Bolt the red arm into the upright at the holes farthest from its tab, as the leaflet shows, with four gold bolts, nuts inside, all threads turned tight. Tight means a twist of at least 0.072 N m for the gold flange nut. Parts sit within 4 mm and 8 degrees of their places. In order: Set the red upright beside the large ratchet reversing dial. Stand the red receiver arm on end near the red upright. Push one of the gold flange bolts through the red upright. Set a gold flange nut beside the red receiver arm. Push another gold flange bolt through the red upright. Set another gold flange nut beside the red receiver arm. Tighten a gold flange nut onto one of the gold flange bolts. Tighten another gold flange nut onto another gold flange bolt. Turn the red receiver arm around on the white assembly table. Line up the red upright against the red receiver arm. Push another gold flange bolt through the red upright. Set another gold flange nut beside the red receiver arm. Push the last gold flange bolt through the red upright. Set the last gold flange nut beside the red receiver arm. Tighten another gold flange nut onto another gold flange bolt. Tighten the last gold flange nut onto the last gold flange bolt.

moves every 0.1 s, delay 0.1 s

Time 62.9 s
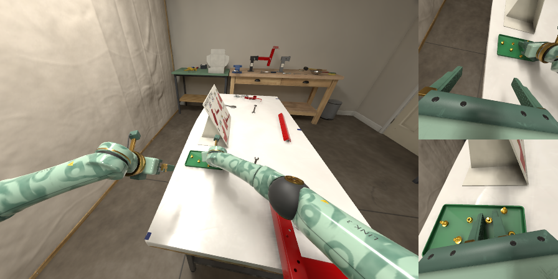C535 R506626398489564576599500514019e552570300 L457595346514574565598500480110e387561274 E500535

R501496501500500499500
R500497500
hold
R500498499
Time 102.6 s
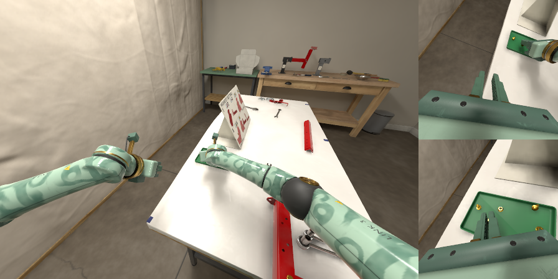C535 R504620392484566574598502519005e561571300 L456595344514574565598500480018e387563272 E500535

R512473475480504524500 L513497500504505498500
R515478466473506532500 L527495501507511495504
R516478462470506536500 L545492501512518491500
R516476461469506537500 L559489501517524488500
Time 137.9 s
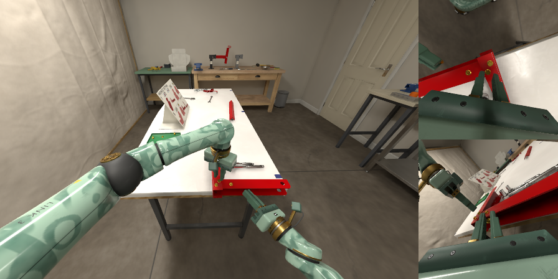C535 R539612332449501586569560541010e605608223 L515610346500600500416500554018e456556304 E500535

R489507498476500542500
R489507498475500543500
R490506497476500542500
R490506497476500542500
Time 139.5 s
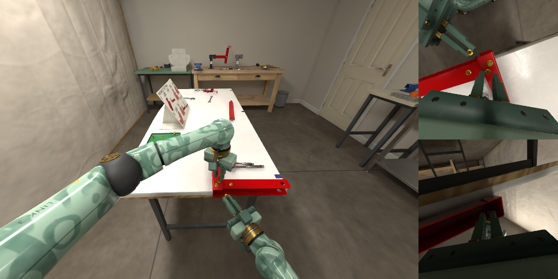C535 R522622333450499587413500450010e584616223 L515610346500600500416500554018e456556303 E500535

hold
hold
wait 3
R499499502
R498499505
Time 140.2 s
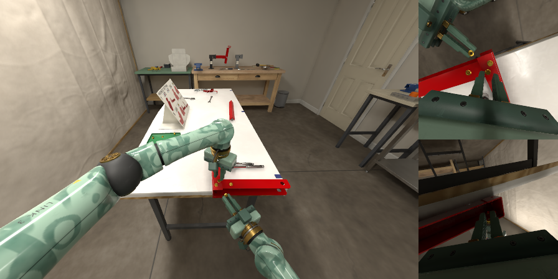C535 R522622333450499587413500450010e584616223 L515610346500600500416500554018e456556304 E500535

R497500510
R495499513
R494499515
R494499515
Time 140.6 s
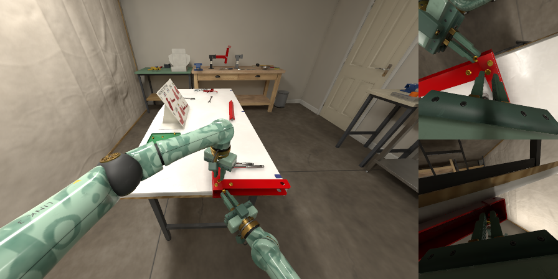C535 R520622338450499587413500450010e582617227 L515610346500600500416500554018e456556303 E500535

R493500514
R492500513
R493499511
R495499509
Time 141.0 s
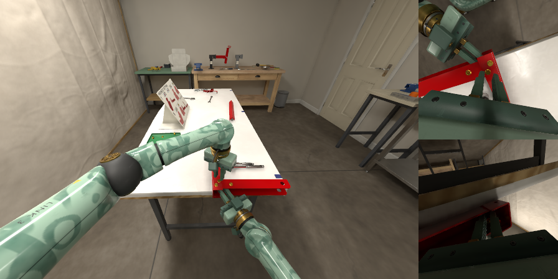C535 R517622345450499587413500450010e579617234 L515610346500600500416500554018e456556303 E500535

hold
R499499501
R500498500
hold
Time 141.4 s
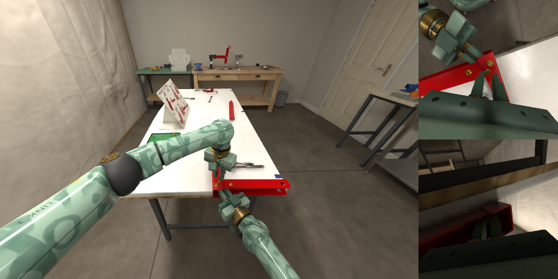C535 R516622347450500587413500450010e577617236 L515610346500600500416500554018e456556304 E500535

R500498500
R500497499
hold
hold
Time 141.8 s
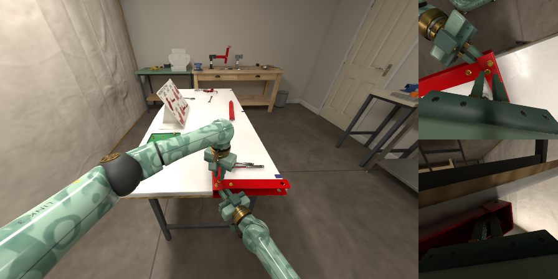C535 R516621347450500587413500450010e577617236 L515610346500600500416500554018e456556304 E500535

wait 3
R500499500
R500498500
R500497500
R500496499500500501500
R500496499
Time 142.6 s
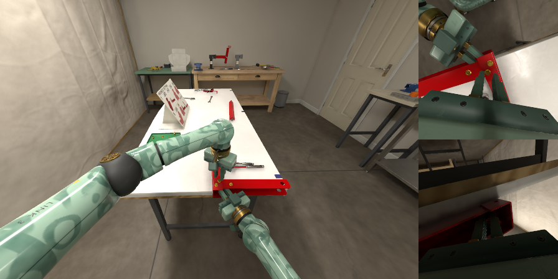C535 R516621347450500587413500450010e576617235 L515610346500600500416500554018e456556303 E500535

R500497500
R500497500
R500499499
hold
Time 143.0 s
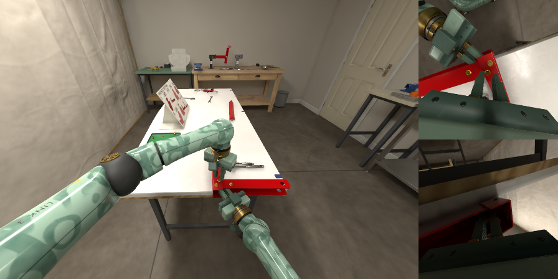C535 R516620347450500587413499450010e576617235 L515610346500600500416500554018e456556303 E500535

hold
hold
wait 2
L500500500500491500489
L500501500500480500500
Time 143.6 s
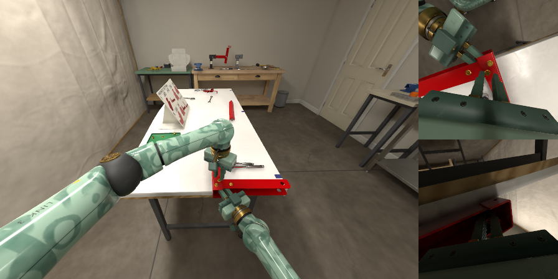C535 R516620347450499587413499450010e576617235 L515610346500600500416500554018e456556303 E500535

L500501500500468500500
L499502501500458500500
L499502501500454500500
L499502501500455500500
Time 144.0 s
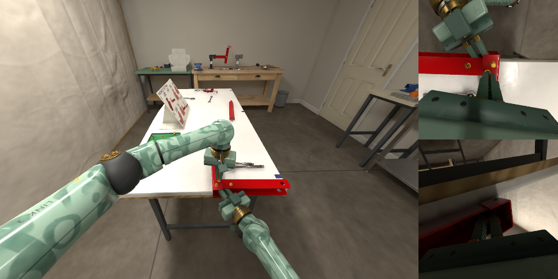C535 R516620347450499587413499450010e576617235 L515611346500600500401500510003e456555304 E500535

L500502501500464499500
L500501500500476499500
L500500500500488500500
L500499500500496500500
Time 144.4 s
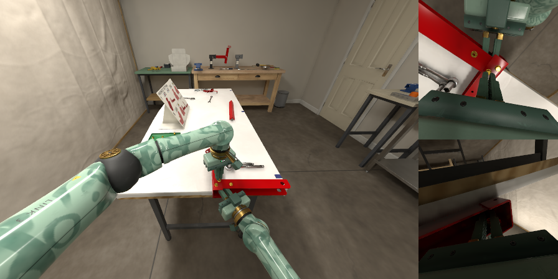C535 R516620347450499587413499450010e576617235 L515612347500600500410500457003e456554304 E500535

L500499499
hold
hold
L500501500
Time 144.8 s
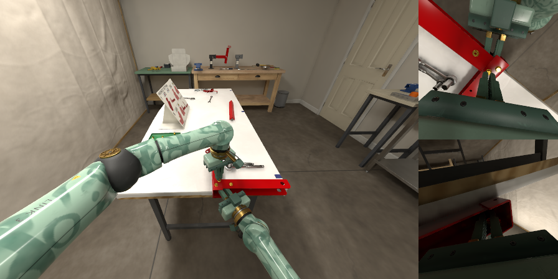C535 R516620347450499587413499450010e576617235 L515612347500600500411500454003e456553304 E500535

L500502500
L500502499
L499502499
L499502499
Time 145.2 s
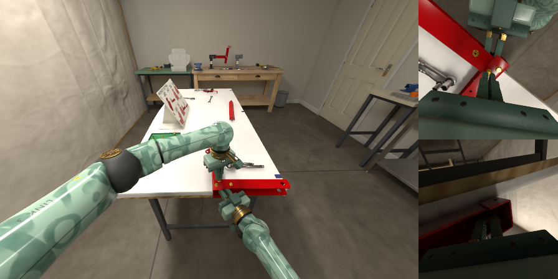C535 R516620347450499587413499450010e576617235 L515613347500600500411500454003e456554304 E500535

L500502499
L500499499
hold
hold
hold
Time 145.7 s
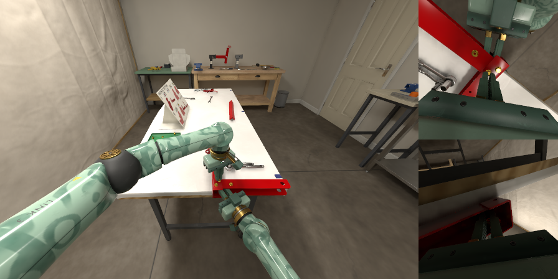C535 R516620346450499587413499450010e576617235 L515613347500600500411500454003e456554304 E500535

hold
hold
L500500500500500500514
hold
hold
L500499499
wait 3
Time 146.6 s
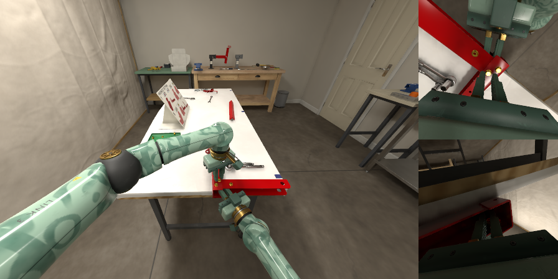C535 R516620346450499587413499450010e576617235 L515613347500600500411500454017e456554304 E500535

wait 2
L500499500
hold
L501500499
L501501499
L500502500
hold
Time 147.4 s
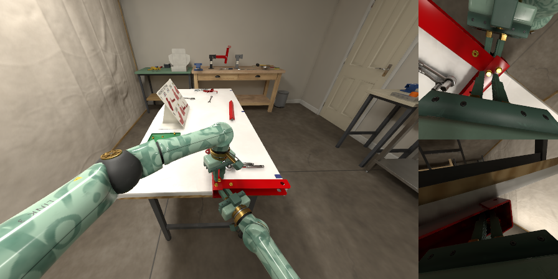C535 R516620347450499587413499450010e576617235 L515613347500600500411500454017e457554304 E500535

L500500499
hold
hold
hold
L500500500500500500483
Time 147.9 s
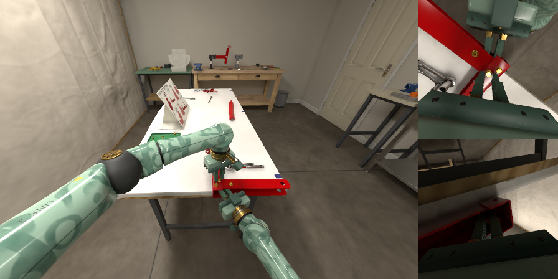C535 R516620346450499587413499450010e576617235 L515614347500600500411500454017e457554304 E500535

hold
hold
L500499499
hold
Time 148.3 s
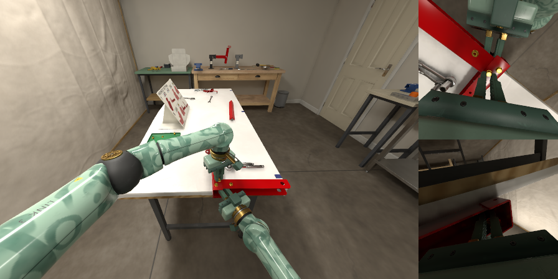C535 R516620346450499586414499450010e576617235 L515614347500600500411500454010e457555304 E500535

hold
L501500499500523500500
L502500500500547500500
L503500499500554501500
L502500499501554501500
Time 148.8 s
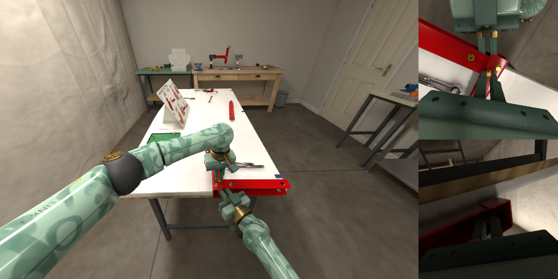C535 R516620346450499587413500450010e576617235 L515614347500600500401500488010e458556303 E500535

L502501498500554500500
L501501498500555500500
L501501497500555500500
R500499500 L501500497500554501500
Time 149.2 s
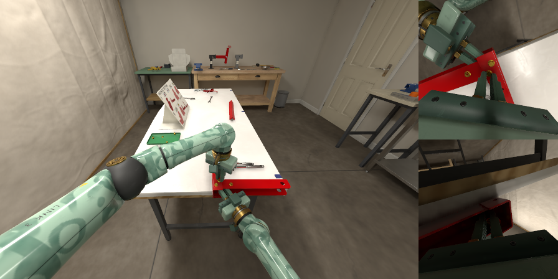C535 R516620346450499587413499450010e576617235 L517614347500600500425500566010e459559302 E500535

L500500497500554501500
L500501497500550500510
L499501498500531500507
L500500499500511501500
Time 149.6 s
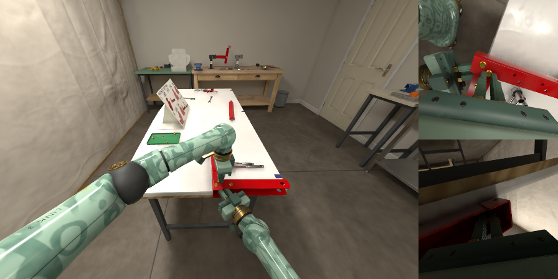C535 R515620347450499586414500450010e576617235 L517614346500600500496500600012e459561302 E500535

L501499499
L500499499501496500500
L499499501500476500500
L499499502500455500500
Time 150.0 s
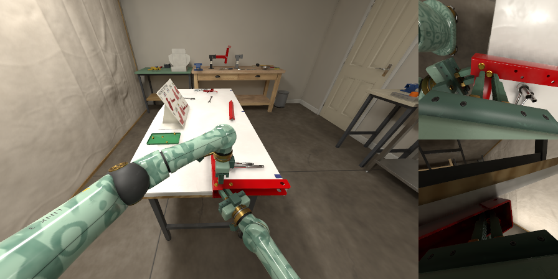C535 R516620347450499587413499450010e576617235 L517614346500600500503500600017e459561302 E500535

L500498502500447500500
L499499502500446500500
L498499501500446500500
L498499501500445500500e496492502
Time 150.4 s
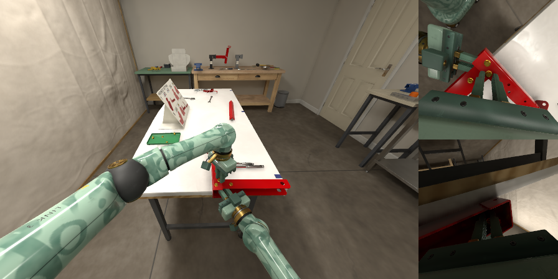C535 R516620347450499587413499450010e576617235 L516614347499600500434500575017e460559302 E500535

L498499501500446499500
L497499500500445499500
L497499499500445500500
L498499499500450500483
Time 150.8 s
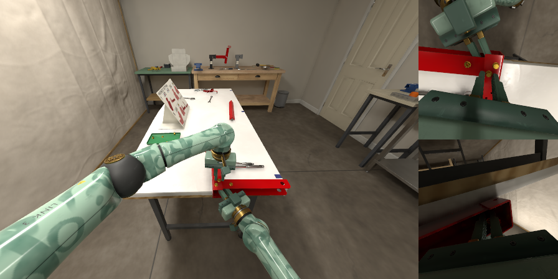C535 R516620347450499587413499450010e576617235 L515614347500600500400500501017e458556303 E500535

L499499499500469500500
hold
L500499500500498499500
L500499500500504500500
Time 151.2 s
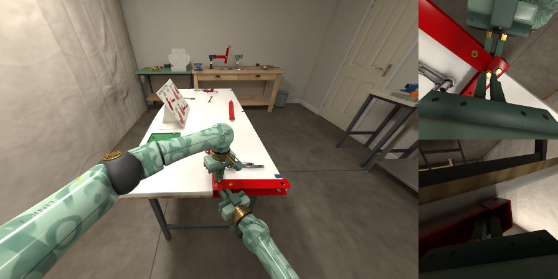C535 R516620346450499587413499450010e576617235 L515614347499600500411500454010e457555304 E500535

L501500500500524500500
L502500500500544500500
L502500499500552500500
L502500499500554500500
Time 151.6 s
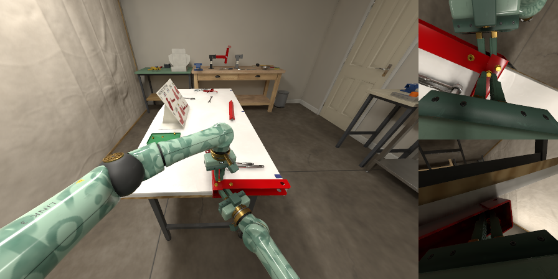C535 R516620347450499587413499450010e576617235 L515614347500600500401500488010e458556303 E500535

L502501499500555500500
L502501498500555501500
L502500497501554501500
L501500497501555500500
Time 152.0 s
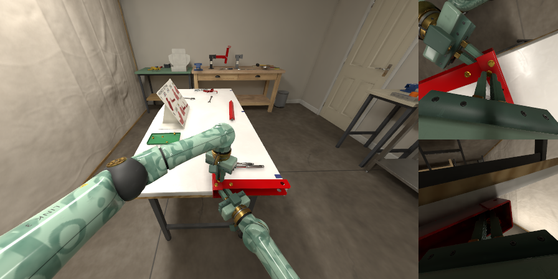C535 R516620347450499587413499450010e576617235 L516614347500600500424500565010e459559302 E500535

L501500497500555500500
L500501497500550501510
L500501498500531501507
L500500499500511500500
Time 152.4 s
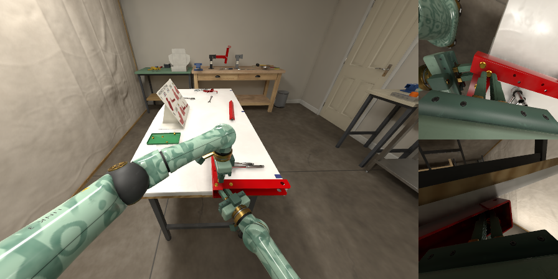C535 R516620346450499587413499450010e576617235 L517614346500600500496500600015e459561302 E500535

hold
L500499499500496500500
L500499500500476500500
L500499502500455500500e500492502
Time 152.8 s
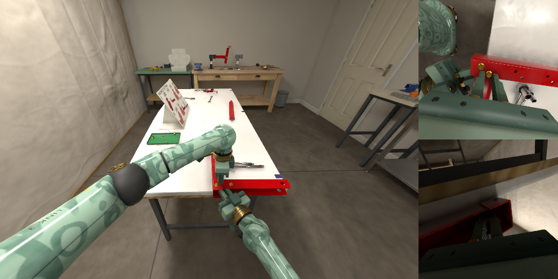C535 R516620347450499587413499450010e576617235 L517614345500600500503500600017e460562302 E500535

L499499503500447500500
L499498502500446500500
L498499501500445500500
L497499501500445500500
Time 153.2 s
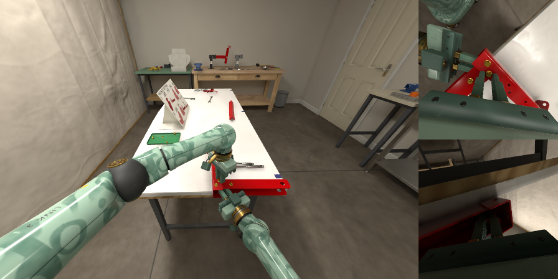C535 R516620347450499587413499450010e576617235 L517614346500600500435500576017e459559302 E500535

L497499501500445499500
L497499500500446499500
L498499500500446500500
L498499499499449500483
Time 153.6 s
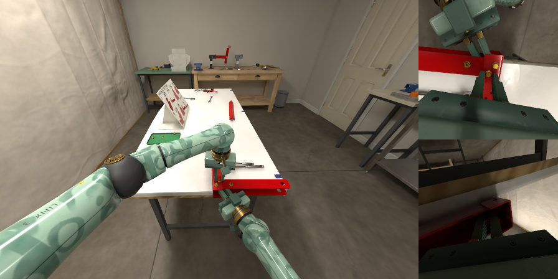C535 R516620347450499587413499450010e576617235 L515614347500600500400500501017e458557303 E500535

L499499499500469499500
L499500499500490500500
hold
hold
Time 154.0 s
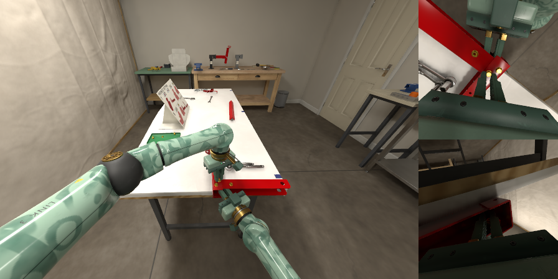C535 R516620347450499586414500450010e576617235 L515614347500600500411500454010e457555304 E500535

hold
L501500500500523500500
L502500500500547500500
L503500500500554500500
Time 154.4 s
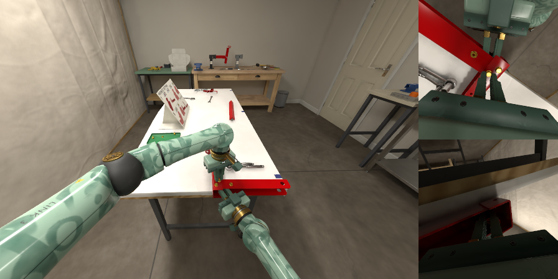C535 R516620347450499587413500450010e576617235 L515614347500600500405500467010e458556303 E500535

L502500499500554500500
L502500498500554500500
L502500498501555500500
L502500498500555500500
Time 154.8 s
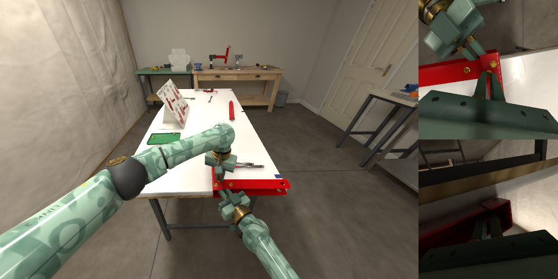C535 R516620346450499587413499450010e576617235 L516614347500600500412500548010e459559302 E500535

L501500497500554501500e501502499
L500500497500554500500
L500500497500551500510
L500500498500531500507
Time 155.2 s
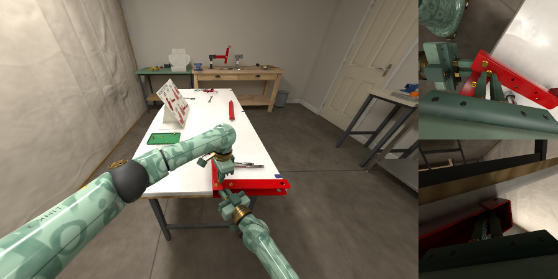C535 R515620346450499586414500450010e576617235 L517614346500600500477500597010e459560302 E500535

L500500499500507500500
L500499500500478500500
L500499502500456500500
L500499502500447501500
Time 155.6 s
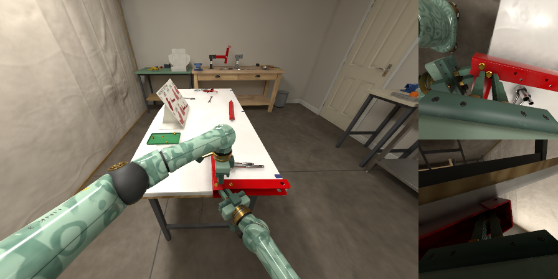C535 R516620347450499587413499450010e576617235 L517614346500600500490500599017e459561302 E500535

L499499501500446500500
L498500502500445500500
L497499502500445500500
L498499501500446500500
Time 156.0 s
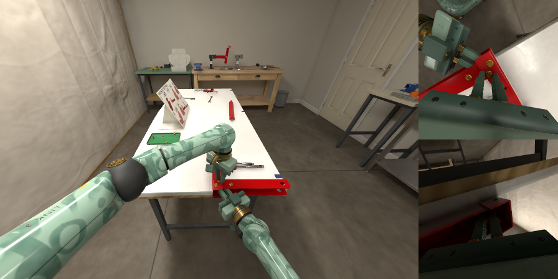C535 R516620347450499587413499450010e576617235 L516614347500600500420500560017e459559302 E500535

L498499500500445500500
L497499499500445500500
L497499499500450499483e494492503
L498500499500469499500
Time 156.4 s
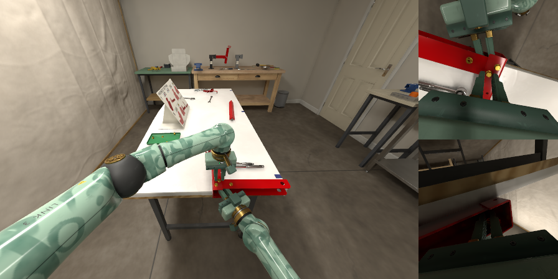C535 R516620347450499587413499450010e576617235 L515614347499600500402499480017e458556303 E500535

L500499499500489500500
hold
L500499500500505500500
L501500500500524500500
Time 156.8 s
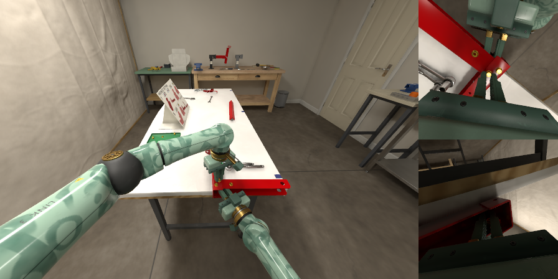C535 R516620347450499587413499450010e576617235 L515614347500600500411500454010e457555304 E500535

L502500500500544500500
L502500499500553500500
L502500499500554500500
L502500499500554500500
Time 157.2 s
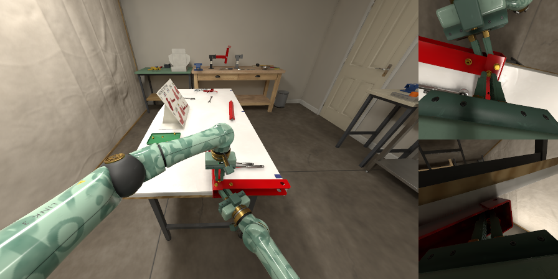C535 R516620347450499587413499450010e576617235 L516614347500600500400500508010e458557303 E500535

L502500498500554500500
L502500497500555501500
L501500497501555501500
L501500497500555500500
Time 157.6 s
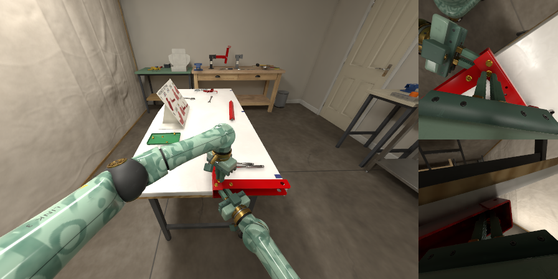C535 R516620346450499587413499450010e576617235 L517614346500600500439500580010e460559302 E500535

L500500497500550500510
L500500498500531500507
hold
L500499499500501500500
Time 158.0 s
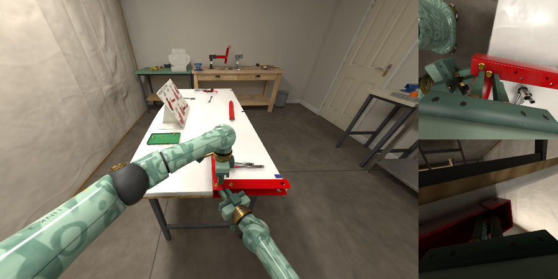C535 R516620347450499587413500450010e576617235 L517614346500600500504500600017e459562302 E500535

L500499500500496500500
L500500501500477500500
L500500501500456500500
L499499502500447500500
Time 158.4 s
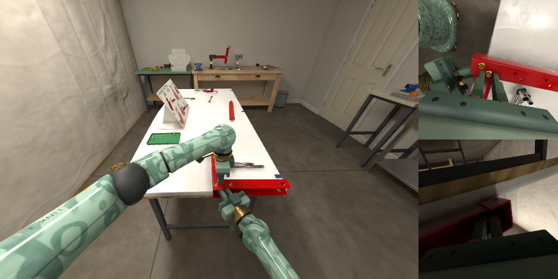C535 R516620347450499587413499450010e576617235 L517614346500600500490500599017e460561302 E500535

L498499502500446500500
L498499501500445500500
L498499501500445500500e498491503
L498499501500446500500
